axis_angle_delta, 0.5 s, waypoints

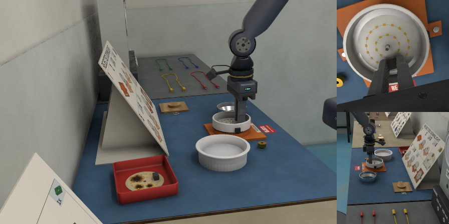R 382 -201 864, 0 0 -100, -31 -95 0, 15. Base. Camera 961 537 1225, -40 -85 -34, -90 44 -5

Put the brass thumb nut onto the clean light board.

position: 0.0 0.0 0.0; gripper: 3.2
base: 0.0 0.0 0.0
